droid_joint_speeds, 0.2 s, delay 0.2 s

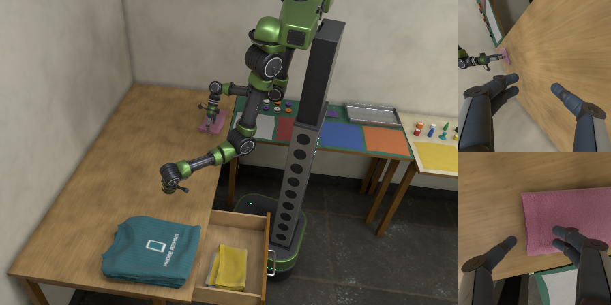R joints -4 -1 87 37 -84 82, 462 -136 810, 9 -5 -99, 12 -99 6, 57, tips 0 -38 145, 12 36 146, -12 36 146. L joints 52 6 82 21 -91 -144, 387 410 877, 16 -82 -56, 20 58 -79, 51, tips 0 35 145, 12 -34 147, -12 -33 146. Torso joints 733. Base. Camera -242 1482 2113, 25 -72 -65, -93 -37 5

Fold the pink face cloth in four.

[0.01, 0.02, -0.09, 0.00, 0.05, -0.05, 0.54, 0.000, 0.000, 0.000, 0.000, 0.000, 0.000, 0.000, 0.000, 0.000, 0.00, 0.00, 0.00, 0.00, 0.00, 0.00, 0.59, 0.000, 0.000, 0.000, 0.000, 0.000, 0.000, 0.000, 0.000, 0.000, 0.000, 0.000, 0.000, 0.00]
